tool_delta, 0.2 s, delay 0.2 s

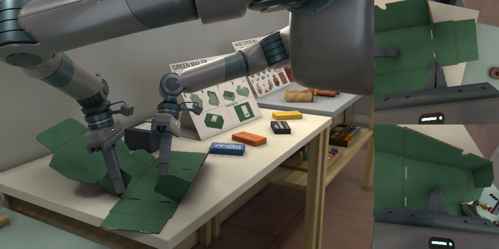R -76 483 1187, -10 90 -42, -19 -43 -88, 0. L -176 465 1062, 24 97 -6, -23 -1 -97, 2. Base. Camera 1278, 0 27 96, 100 2 0

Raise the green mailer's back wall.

R504492515501501500500 L515501512500433500498 B500500500
